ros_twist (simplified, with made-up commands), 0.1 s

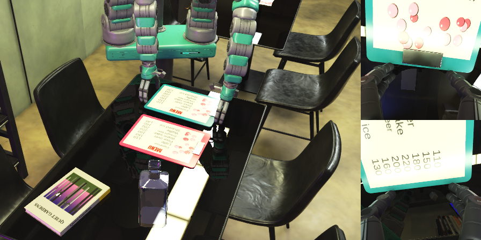R 417 -91 19, 5 7 -100, 79 -61 0, 106, tips 0 -61 146, 12 63 146, -12 61 146. L 596 201 22, -5 -9 -99, -88 47 0, 106, tips 0 61 146, 12 -62 146, -12 -61 147. Camera 1934 -291 1065, -77 18 -62, 18 98 6

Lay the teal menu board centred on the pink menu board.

right_twist: {linear: {x: 0.077, y: -0.045, z: 0.025}, angular: {x: 0.28, y: -0.22, z: 0.00}}
right_gripper: {position: 0.105}
right_thumb: {thumb_x: 0.000, thumb_y: 0.000, thumb_z: 0.000}
right_index: {index_x: 0.000, index_y: 0.000, index_z: 0.000}
right_middle: {middle_x: 0.000, middle_y: 0.000, middle_z: 0.000}
left_twist: {linear: {x: 0.076, y: -0.037, z: 0.030}, angular: {x: -0.07, y: 0.14, z: -0.01}}
left_gripper: {position: 0.106}
left_thumb: {thumb_x: 0.000, thumb_y: 0.000, thumb_z: 0.000}
left_index: {index_x: 0.000, index_y: 0.000, index_z: 0.000}
left_middle: {middle_x: 0.000, middle_y: 0.000, middle_z: 0.000}
